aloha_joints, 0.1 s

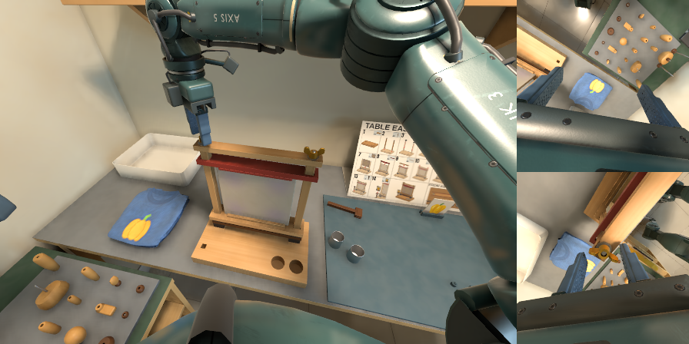R joints 117 -4 -109 55 -57 90 118, 515 48 383, 1 0 -100, -89 -45 -1, 49. L joints 126 73 -85 124 -57 115 -121, 290 300 440, 0 0 -100, 0 100 0, 110. Torso joints 432. Base. Camera 112 -14 608, 74 -13 -66, -17 -99 0
[2.192, 1.279, -1.486, 2.166, -1.001, 2.007, -2.116, 1.00, 2.041, -0.072, -1.896, 0.963, -0.989, 1.563, 2.060, 0.44, 0.432, 0.000, 0.000, 0.000]

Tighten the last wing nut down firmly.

[2.192, 1.279, -1.486, 2.166, -1.001, 2.007, -2.116, 1.00, 2.010, -0.066, -1.842, 0.958, -1.049, 1.595, 1.608, 0.44, 0.432, 0.000, 0.000, 0.000]
